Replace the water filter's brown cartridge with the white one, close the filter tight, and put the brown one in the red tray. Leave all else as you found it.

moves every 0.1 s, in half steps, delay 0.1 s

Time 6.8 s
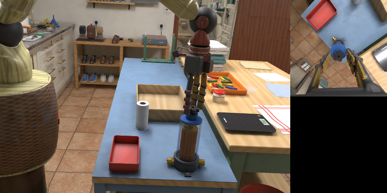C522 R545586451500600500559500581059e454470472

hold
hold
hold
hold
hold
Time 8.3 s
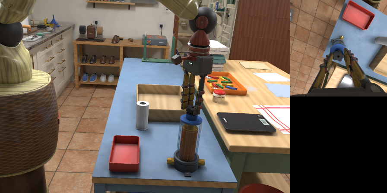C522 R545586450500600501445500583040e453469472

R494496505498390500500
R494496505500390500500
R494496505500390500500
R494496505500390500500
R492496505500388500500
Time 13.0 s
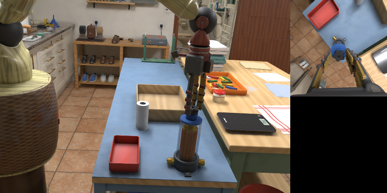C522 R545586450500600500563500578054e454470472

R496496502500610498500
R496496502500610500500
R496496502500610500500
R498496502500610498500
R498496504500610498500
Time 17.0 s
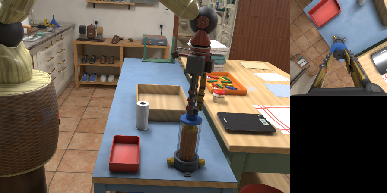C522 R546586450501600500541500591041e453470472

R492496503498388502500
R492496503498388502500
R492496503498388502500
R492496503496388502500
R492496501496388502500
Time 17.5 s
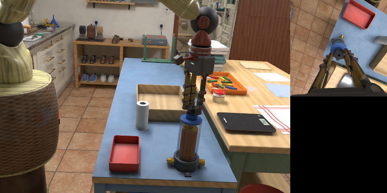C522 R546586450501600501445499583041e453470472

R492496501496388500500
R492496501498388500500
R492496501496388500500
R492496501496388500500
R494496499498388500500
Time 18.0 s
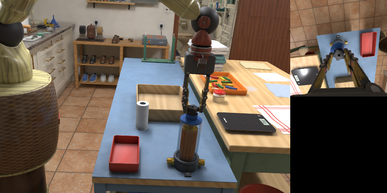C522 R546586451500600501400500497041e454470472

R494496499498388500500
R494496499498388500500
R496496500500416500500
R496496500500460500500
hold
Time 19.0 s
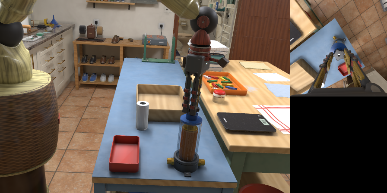C522 R545586451500600500448500415041e454470472

hold
hold
R498498504498510498500
R498498502498550498500
R498496502500588500500
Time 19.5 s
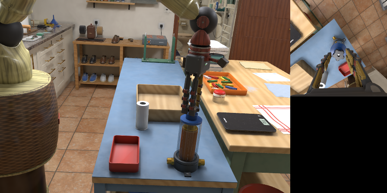C522 R545586450500600500445500416054e453470472

R498494500502608500500
R498496500500610500500
R496496500500610500500
R496496502500610500500
R496496502500610498500
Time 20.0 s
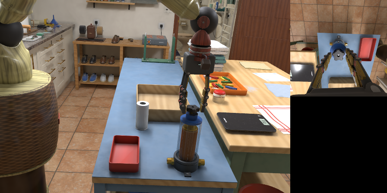C522 R545586450500600500400500502054e454471472

R496496502500610498500
R496496500500610500500
R496496500500610500500
R498496502500612500500
R496496502500612500500
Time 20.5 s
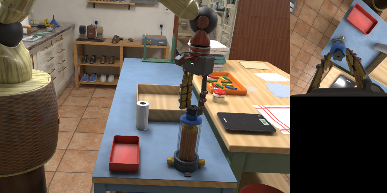C522 R545586450500600500440500580054e453470472

R496496502500610500500
R496496502500610498500
R498496502500610498500
R498494502500610500500
R498494502500610500500
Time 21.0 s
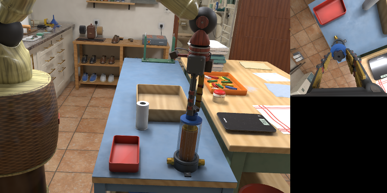C522 R545586450500600500537500593054e453470472

R498496502500610498500
R498498502500610498500
R496496502502610498500
R498494502502610500500
R498496500500610500500
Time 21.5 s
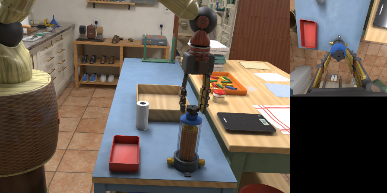C522 R545586450500600500600500509054e453470472

R498496500500610500500
R496496502500610498500
R496496502500610498500
R496496502500610500500
R496496500500610500500
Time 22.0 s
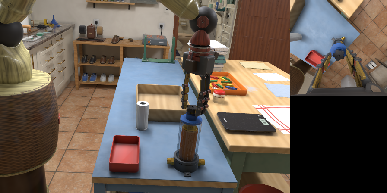C522 R545586450500600500568500427054e453470472

R498496500500600500500
R496496500500562498500
hold
hold
R498496504
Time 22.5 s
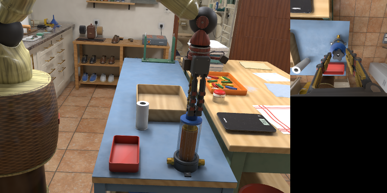C522 R545586450500600500507500400054e453470472

hold
R498496502
R498496502
hold
hold
R496496502500500500476
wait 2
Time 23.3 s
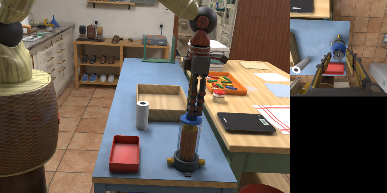C522 R545586450500600500508500400054e453470472

hold
hold
R498496502
hold
hold
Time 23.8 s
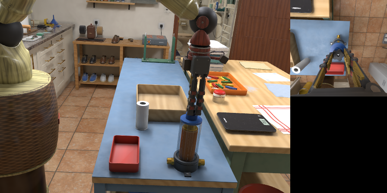C522 R545586450500600500508500400040e453470472

hold
hold
hold
R498496504500472500500
R498496504500428500500
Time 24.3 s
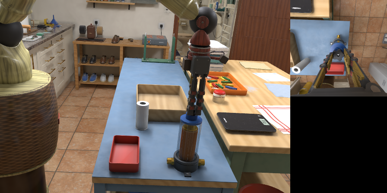C522 R545586450500600500508500400040e453470472

R500496504500400500500
R499496506500390500500
R497496506498388500500
R497496508500388500500
R497496508500388500500
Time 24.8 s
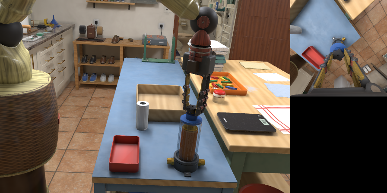C522 R545586450500600500584500446040e453471472

R495496508500388500500
R495496508500388500500
R495496510500388502500
R493496509500388502500
R493496509500388502500
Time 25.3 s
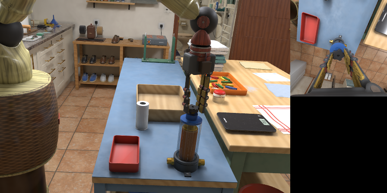C522 R546586450501600500594500533040e453470472

R491496507500388502500
R491496507500388502500
R491496507500388502500
R489496507500388502500
R490496505498388502500
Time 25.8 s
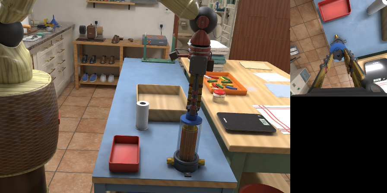C522 R546586450501600500512499599040e453470472

R490496505498388502500
R490496505498388502500
R490496503498388502500
R490496503498388502500
R492494501498388502500
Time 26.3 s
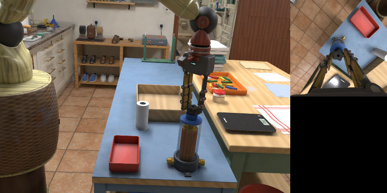C522 R545586451500600501422500563040e453470472

R492494501498386500500
R492494501498386500500
R492496501498388500500
R494496501498388500500
R494496501498388500500
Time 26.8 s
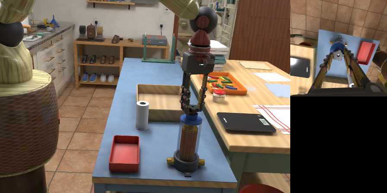C522 R545586450500600500406500467040e453470472

R496496502498388500500
R496496502498416500500
R496496502500460500500
hold
hold
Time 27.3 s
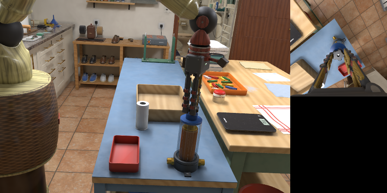C522 R545586450500600501447501415040e453470472

R496496502498500500514
hold
hold
hold
hold
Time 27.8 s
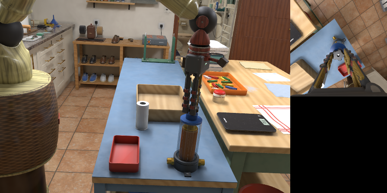C522 R545586450500600500447500415040e453470472

hold
hold
hold
hold
R496496502500528500500
R496494502500570500500
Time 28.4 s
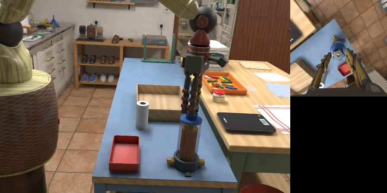C522 R545586450500600500447500415054e453470472

R496494504502600500500
R498496504500610498500
R498498502500610500500
R498496502500610500500
R498496502500610500500
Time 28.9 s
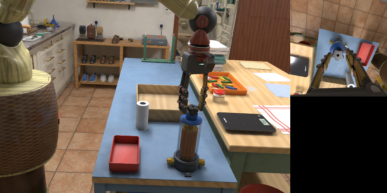C522 R545586451500600500402500482054e453470472

R498496502500610498500
R498496502500610498500
R498494502500610500500
R498496502500610500500
R498496502500610500500
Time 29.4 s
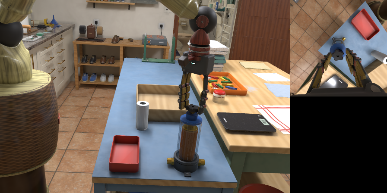C522 R545586451500600500432500574054e453470472

R496496500500612498500
R496496500500612498500
R496496500502610500500
R498496502502610500500
R498496502500610500500
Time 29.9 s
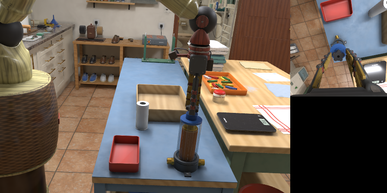C522 R545586450500600500527500596054e453470472

R496496502500610500500
R496496502500610498500
R496496502500610498500
R496496502500610500500
R496496502500610500500
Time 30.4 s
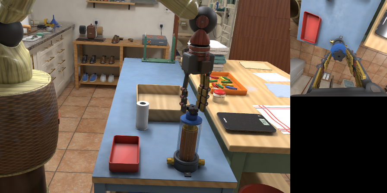C522 R545586450500600500596500529054e453470472

R498496502500610500500
R498496504500610498500
R496496504500610498500
R496496504500610498500
R498496502500610500500
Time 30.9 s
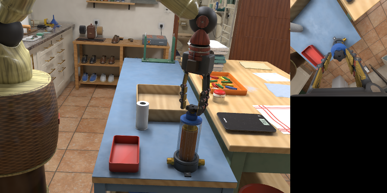C522 R545586451500600500575500434054e453470472

R498496502500610500500
R498496502500582500500
R498496502500540498500
hold
hold
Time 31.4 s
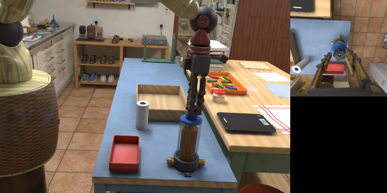C522 R545586451500600500507500400054e453470472

hold
hold
R498496502500500500476
hold
hold
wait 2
